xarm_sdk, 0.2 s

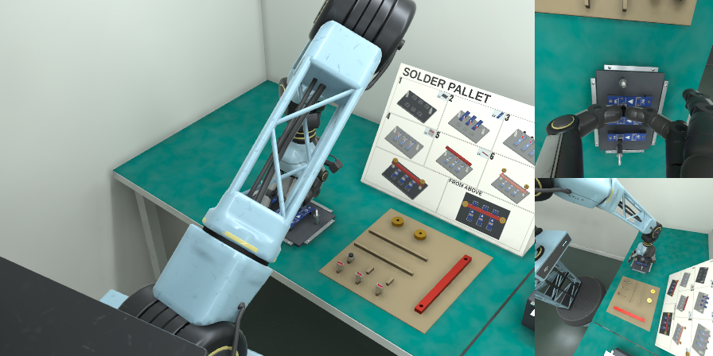R 709 177 45, -7 1 -100, -97 22 7, 3, tips 0 -15 158, 30 103 172, 0 12 160, -30 103 172. Camera -319 -404 1022, 67 43 -61, 50 -86 -6
arm.set_servo_cartesian([708.5, 177.1, 45.0, 176.3, -0.5, -102.7])
arm.set_gripper_position(17)
arm.move_thumb(0.0, -14.7, 157.8)
arm.move_index(30.3, 102.6, 172.2)
arm.move_middle(0.0, 11.7, 159.9)
arm.move_ring(-30.3, 102.9, 172.3)

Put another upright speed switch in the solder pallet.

arm.set_servo_cartesian([708.6, 177.4, 36.8, 176.5, -0.3, -102.6])
arm.set_gripper_position(0)
arm.move_thumb(0.0, -11.5, 156.0)
arm.move_index(30.3, 102.7, 172.1)
arm.move_middle(0.0, 6.9, 157.3)
arm.move_ring(-30.3, 103.2, 171.7)
